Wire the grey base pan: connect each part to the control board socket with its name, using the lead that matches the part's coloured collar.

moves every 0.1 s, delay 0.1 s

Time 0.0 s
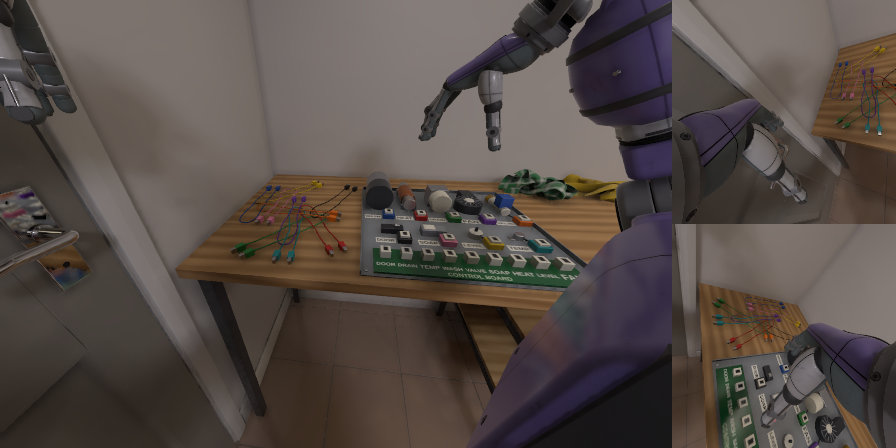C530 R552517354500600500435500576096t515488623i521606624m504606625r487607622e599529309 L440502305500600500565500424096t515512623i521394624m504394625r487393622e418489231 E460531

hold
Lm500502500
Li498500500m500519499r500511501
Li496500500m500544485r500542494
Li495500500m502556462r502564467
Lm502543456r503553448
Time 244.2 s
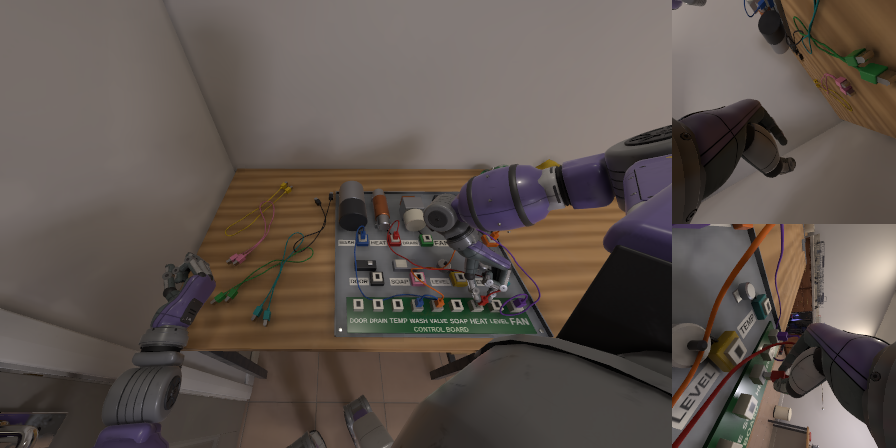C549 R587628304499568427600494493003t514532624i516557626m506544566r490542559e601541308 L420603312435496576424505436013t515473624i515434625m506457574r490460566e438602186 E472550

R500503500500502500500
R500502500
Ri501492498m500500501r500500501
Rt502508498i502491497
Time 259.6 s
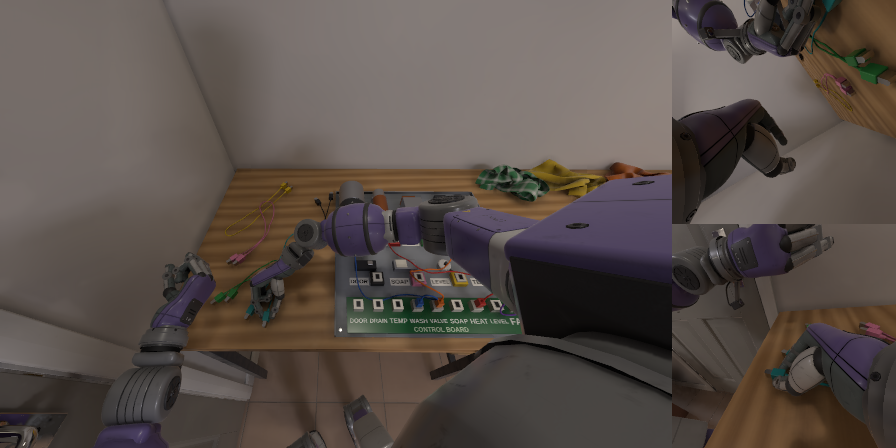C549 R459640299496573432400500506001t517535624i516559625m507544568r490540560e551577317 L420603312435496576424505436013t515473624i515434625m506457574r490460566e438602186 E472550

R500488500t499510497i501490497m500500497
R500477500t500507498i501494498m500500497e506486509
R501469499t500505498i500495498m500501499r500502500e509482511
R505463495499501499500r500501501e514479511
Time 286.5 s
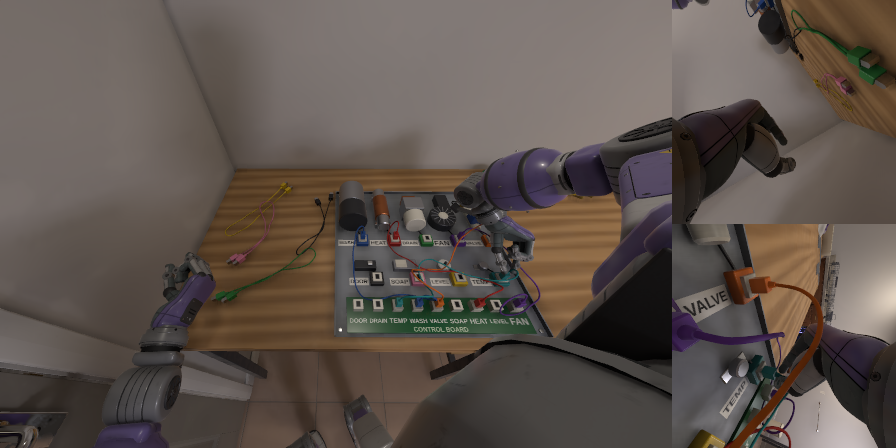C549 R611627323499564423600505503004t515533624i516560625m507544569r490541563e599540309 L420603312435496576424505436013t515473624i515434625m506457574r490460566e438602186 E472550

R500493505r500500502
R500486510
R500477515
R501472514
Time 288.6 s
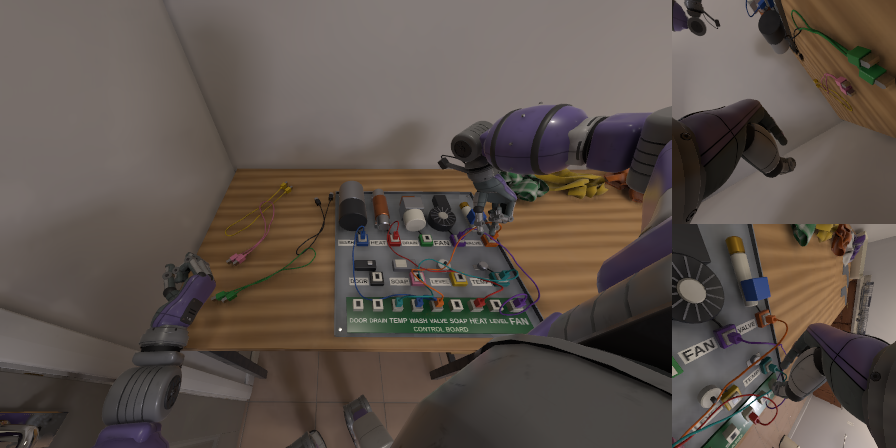C549 R593612343489571431593533519013t515527624i515566625m507543574r490540566e602534308 L420603312435496576424505436013t515473624i515434625m506457574r490460566e438602186 E472550

R420513541513483531500e483510516
R409510539514481533500e480512517
R395506537515479537500e476514518
R384503530515477539500e473519517
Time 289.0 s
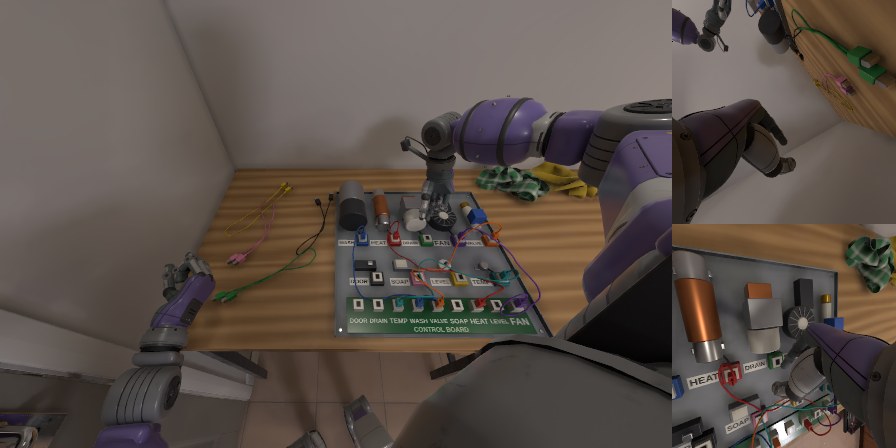C549 R558616359472574439561562548013t515527624i515567625m507543574r490540566e594538315 L420603312435496576424505436013t515473624i515434625m506457574r490460566e438602186 E472550

R375497523517477542500e470524516
R368489515518478545500e467529514
R364480508520481548500e463535510
R371474502520487548500e462541505
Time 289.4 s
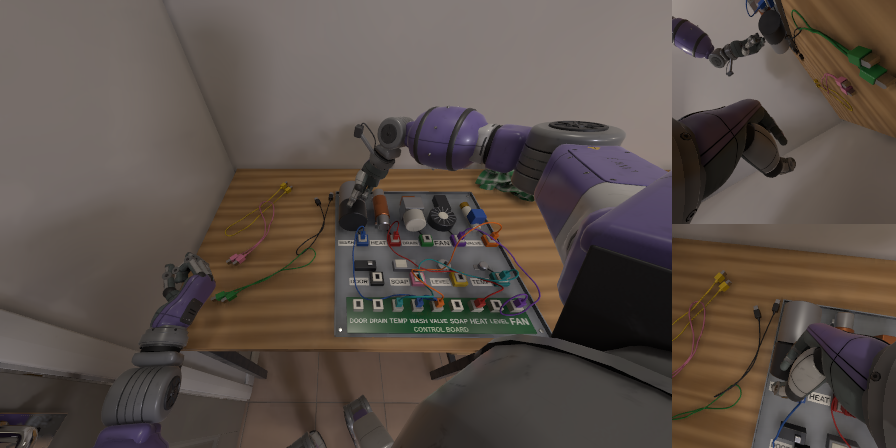C549 R505614368449564443499566575012t515527624i515565625m507543574r490540566e581547322 L420603312435496576424505436013t515473624i515434625m506457574r490460566e438602186 E472550

R379462502521494549500e461544499
R398458504520503547500e461547493
R419453511520512544500e462546486
R442456521518521539500e463545481
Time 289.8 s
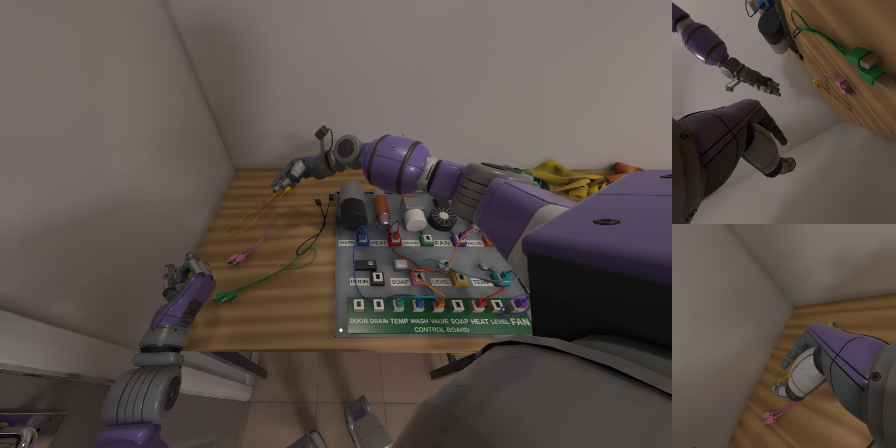C549 R457596370418535454462527588013t515527624i515566625m507543574r490540566e564564322 L420603312435496576424505436013t515473624i515434625m506457574r490460566e438602186 E472550

R462462529515529534500e462543477
R482470536512534526500e464536476
R498477540510538519500e463530476
R510487539506540512500e464524477
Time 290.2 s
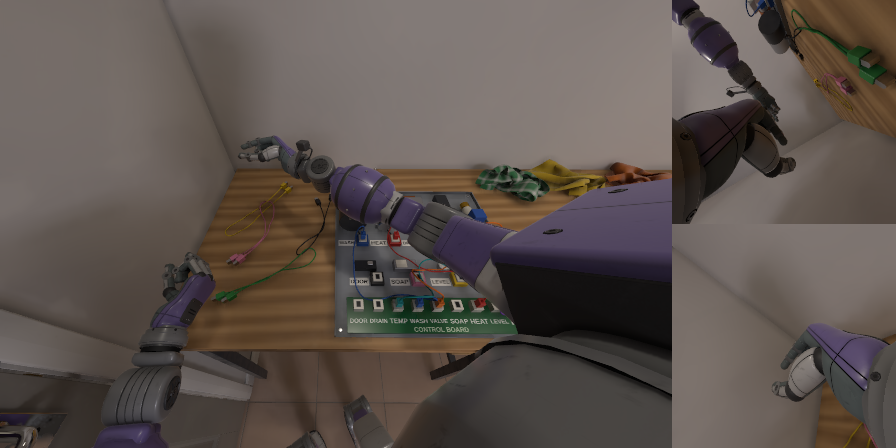C549 R442580385400500497497495600013t515527624i515566625m507543574r490540566e548581314 L420603312435496576424505436013t515473624i515434625m506457574r490460566e438602186 E472550

R520493538502541505500e465517480
R527499536498541500500e465511483
R532505531495539495500e467506487
R534511525491536492500e470502490
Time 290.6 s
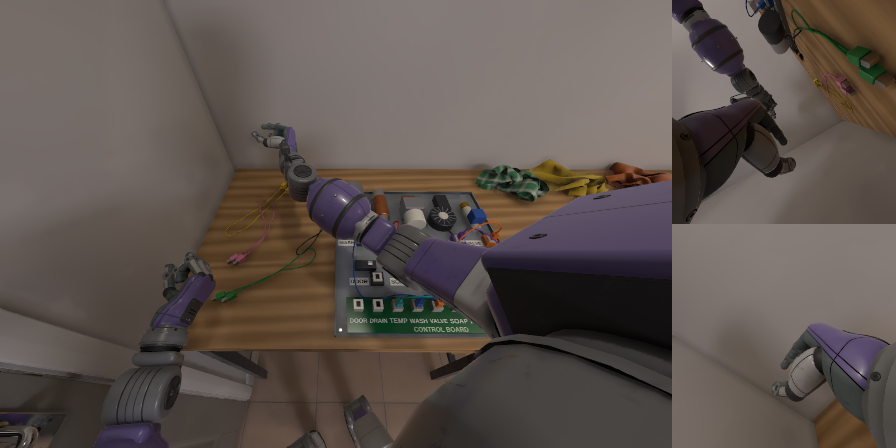C549 R451578402414495551551494586013t515527624i515566625m507543574r490540566e534588307 L420603312435496576424505436013t515473624i515434625m506457574r490460566e438602186 E472550

R535515520487533490500e472498493
R534518514483529488500e474495496
R531520507481525488500e477493498
R527521501479520488500e480492500
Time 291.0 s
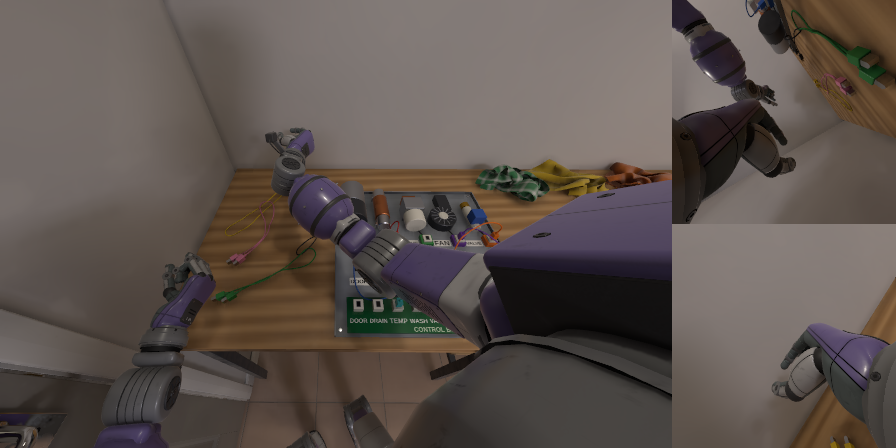C549 R467585411445520581583498556013t515527624i515566625m507543574r490540566e523588304 L420603312435496576424505436013t515473624i515434625m506457574r490460566e438602186 E472550

R523521497478516489500e482492500
R518521493478512490500
R513519490479509491500
R509516489481507493500
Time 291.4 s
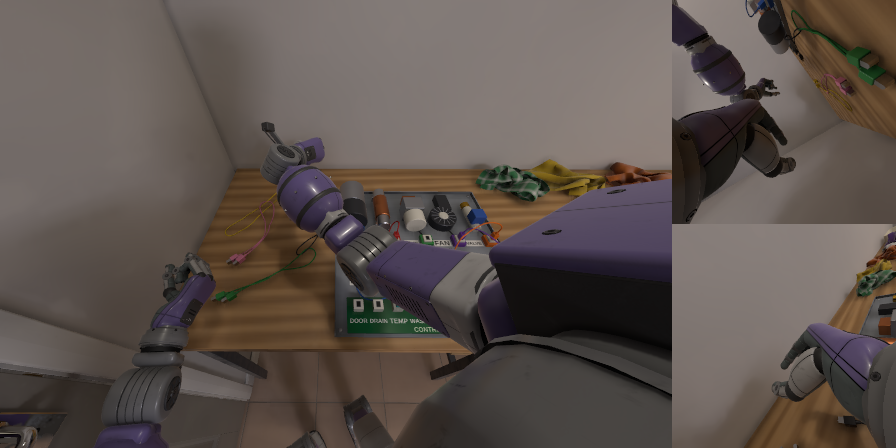C549 R477596408468552579592499538013t515527624i515566625m507543574r490540566e516585303 L420603312435496576424505436013t515473624i515434625m506457574r490460566e438602186 E472550

R507513489484505494500
R505511489486503496500
R503507492490501497500
R501504495494501498500
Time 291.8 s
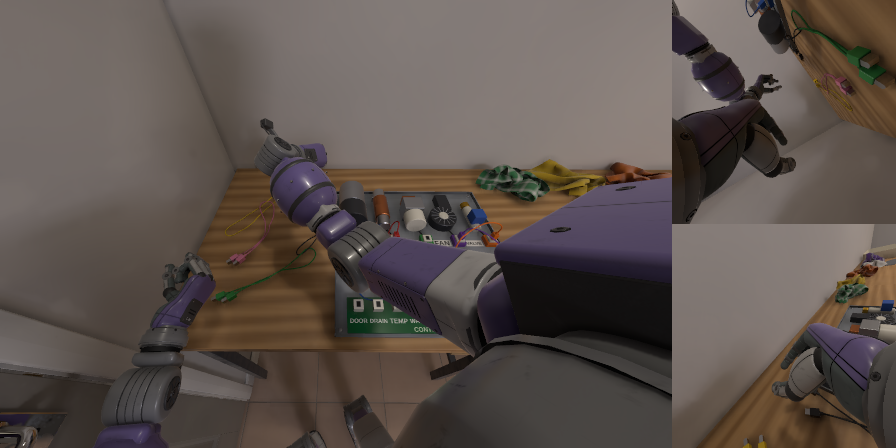C549 R480601403477570567594500533013t515527624i515566625m507543574r490540566e512582304 L420603312435496576424505436013t515473624i515434625m506457574r490460566e438602186 E472550

hold
R500501499499500500500
hold
hold
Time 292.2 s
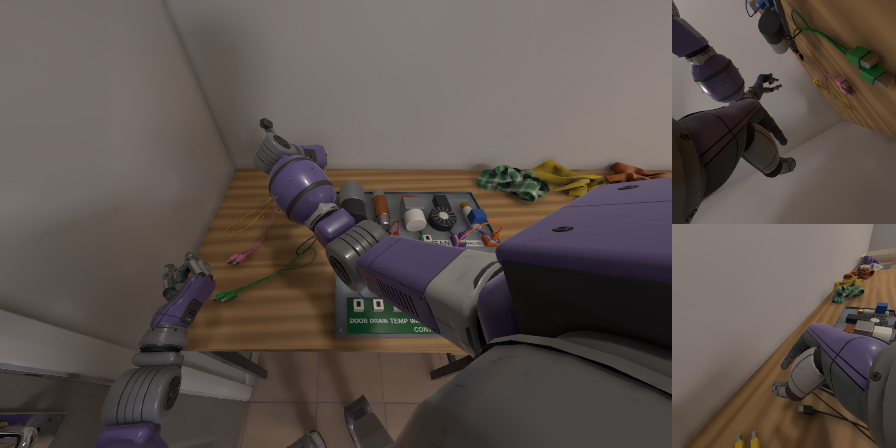C549 R480602402478573565595500533013t515527624i515566625m507543574r490540566e511582304 L420603312435496576424505436013t515473624i515434625m506457574r490460566e438602186 E472550

R501501499
R504506494e507507497
R507513486e515514494
R511521479e518521487
R513528474e519525479
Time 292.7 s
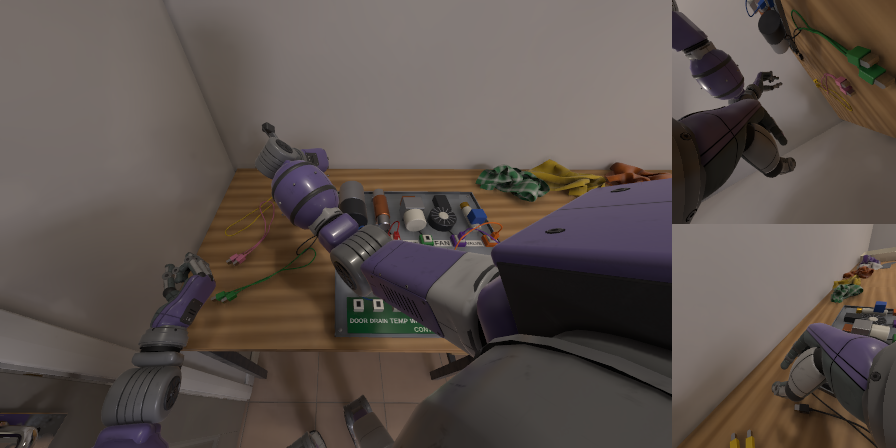C549 R482605400478573565595500532013t515527624i515566625m507543574r490540566e514585302 L420603312435496576424505436013t515473624i515434625m506457574r490460566e438602186 E472550

R515534472
R515540472
R512541478
R508536486
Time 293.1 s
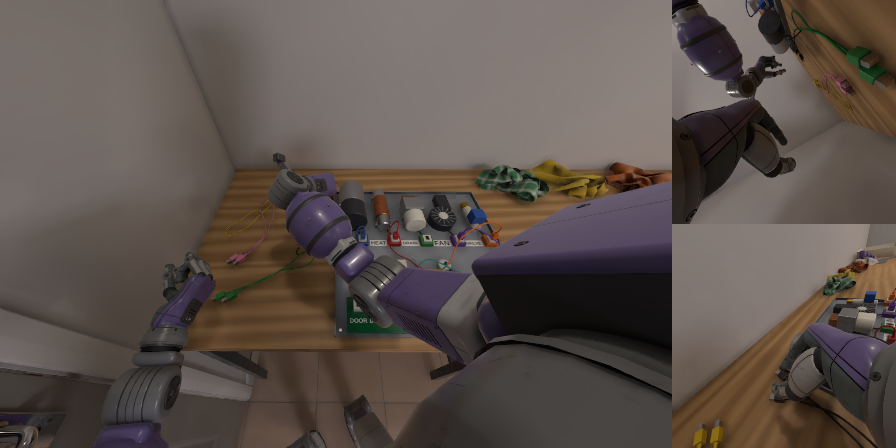C549 R487619388478573565595500533013t515527624i515566625m507543574r490540566e522595292 L420603312435496576424505436013t515473624i515434625m506457574r490460566e438602186 E472550

R504529493
R501521499
R500512501
hold
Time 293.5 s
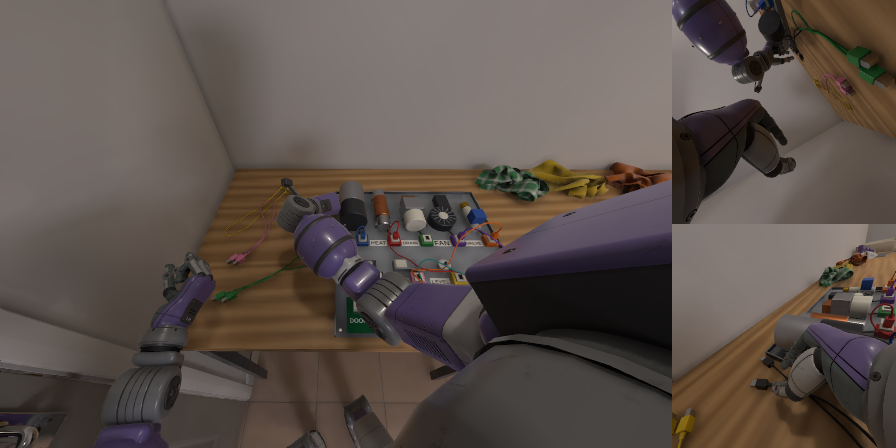C549 R490631385478573565595500533013t515527624i515566625m507543574r490540566e525598288 L420603312435496576424505436013t515473624i515434625m506457574r490460566e438602186 E472550

hold
hold
R496504510499499500500
R492509520499497500500
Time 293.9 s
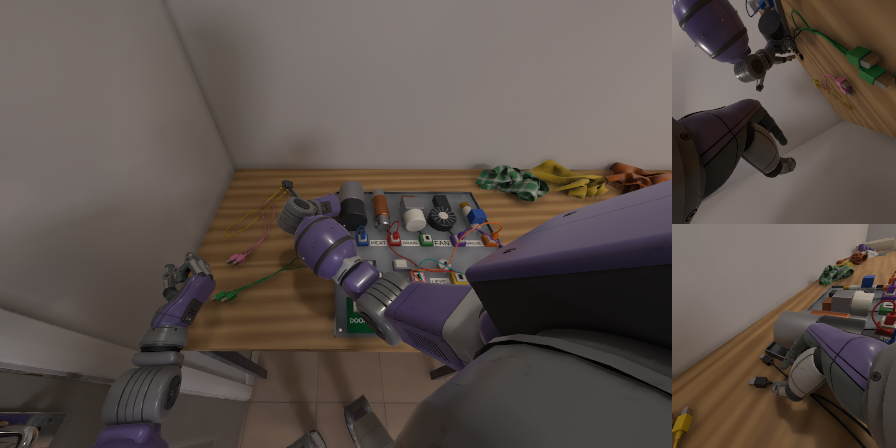C549 R489633385478573565595500533013t515527624i515566625m507543574r490540566e524598288 L420603312435496576424505436013t515473624i515434625m506457574r490460566e438602186 E472550

R491513522500497500500
R493515518500498500500
R495512511
R497508506t500502500i500498500
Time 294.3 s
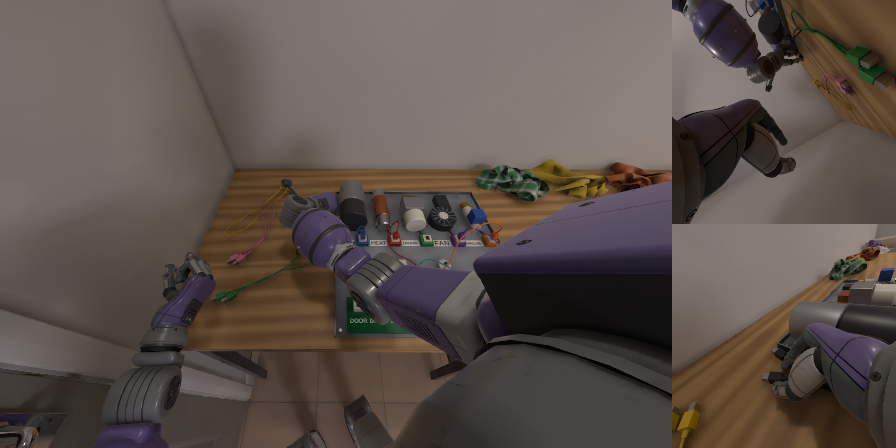C549 R486638393476573563593500536013t515527624i515566625m507543574r490540566e520593295 L420603312435496576424505436013t515473624i515434625m506457574r490460566e438602186 E472550

R499505502t500505500i501495500
hold
Ri500495500
Rt499504500i500495500
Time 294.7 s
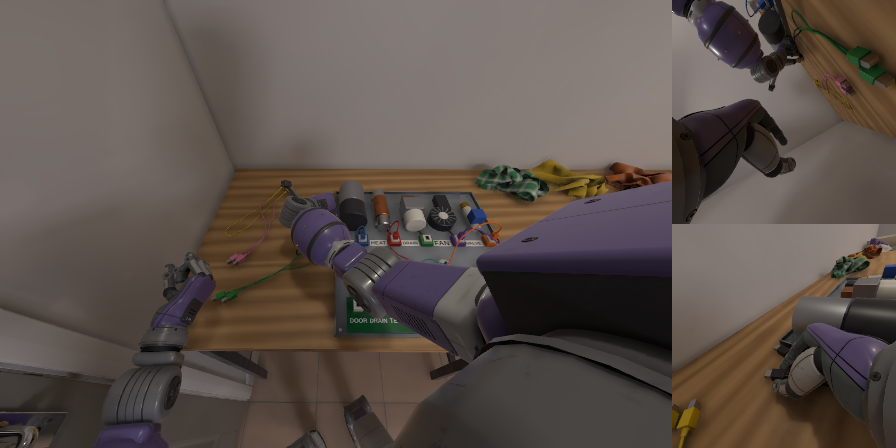C549 R486640394475573563593500536007t516531624i516562625m507543574r490540566e519591297 L420603312435496576424505436013t515473624i515434625m506457574r490460566e438602186 E472550

Ri500495500
Rt499500500i500499500
Rt500504498i501495498r500500499
Rt500509497i501491497m500500497r500500497
Rt500512496i502489496
Rt500508498i501494498m500500497r500500497
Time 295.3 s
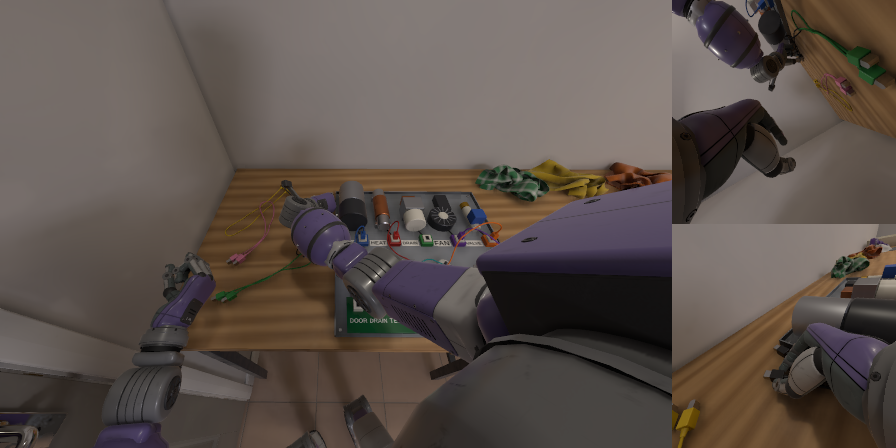C549 R486640394476573563593500536004t516532624i516559625m507543574r490540565e519591297 L420603312435496576424505436013t515473624i515434625m506457574r490460566e438602186 E472550

Rt500504499i501497499m500500497r500500497
Rm500500497
Rm500500497r500501497
Rm500500497
R499499501
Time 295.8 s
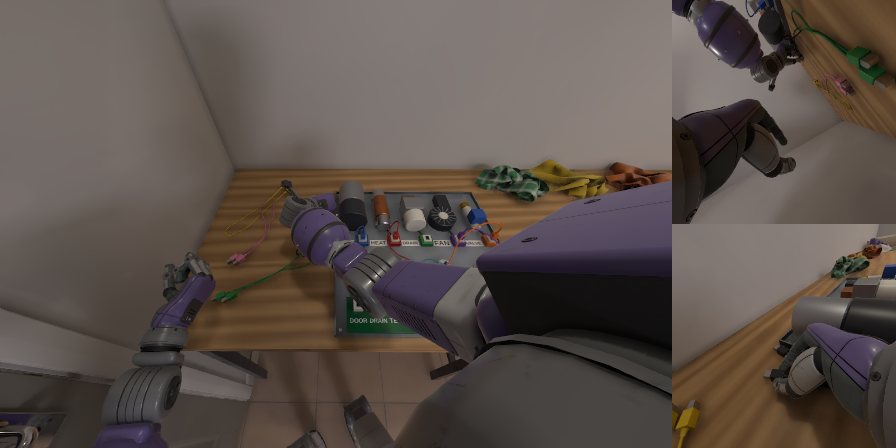C549 R486640394476573563593500536004t516532624i516560625m507544568r490541560e519591297 L420603312435496576424505436013t515473624i515434625m506457574r490460566e438602186 E472550

R499494501
R500487500
R500478500e507503500
R500470500
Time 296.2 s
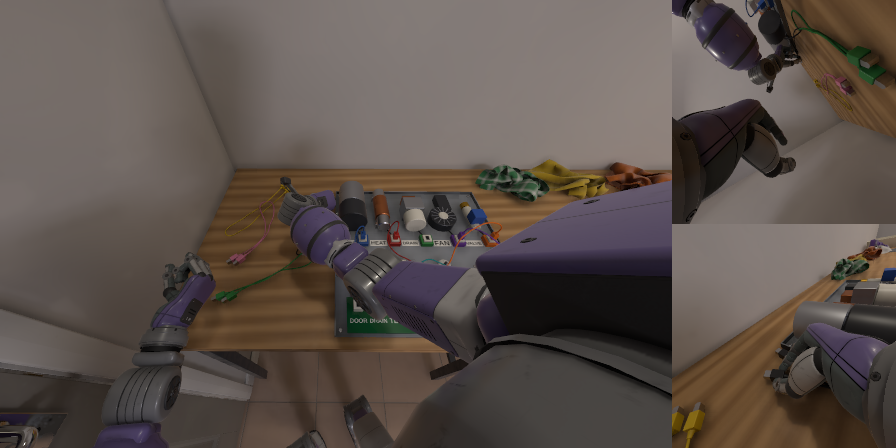C549 R486636394476573563593500536004t516532624i516560625m507544567r490541559e519592296 L420603312435496576424505436013t515473624i515434625m506457574r490460566e438602186 E472550

R499460498
R498453495501499499500
R495446489506495494500i500495498
R492441483512492489500t500506499i500494498e511508493
